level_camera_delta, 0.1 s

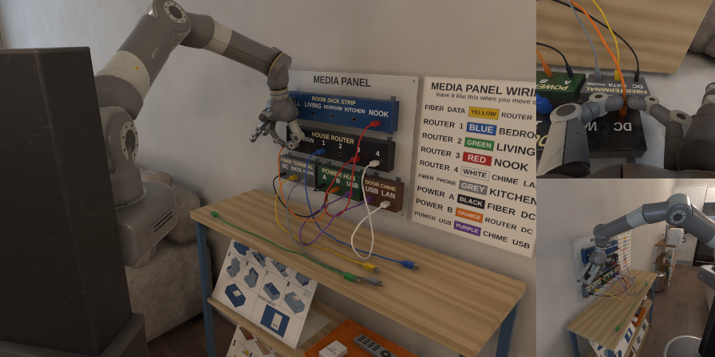R 49 355 1363, 10 98 18, -72 -5 69, 5, tips 0 -16 158, 30 126 156, 0 13 160, -30 125 156. Base. Camera 582, -1 33 95, 100 3 0

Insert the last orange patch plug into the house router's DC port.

R500499500500500500520t500489500i500500500m500509500r500499501 B500500500
